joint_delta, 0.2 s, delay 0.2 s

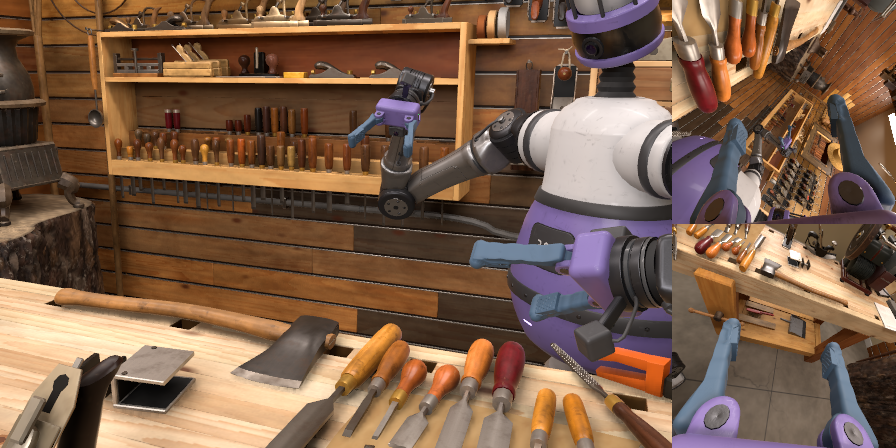R joints 41 44 2 141 -104 94 12, 410 -217 227, 67 55 -51, 68 -72 11, 100. L joints 39 54 -8 79 119 -84 77, 549 378 151, 33 -89 -30, 76 6 65, 100. Torso joints 166. Camera 970 898 373, -38 -90 -24, -92 39 0

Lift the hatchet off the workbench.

R496500502501500499498500 L639390283403461548256500 T501
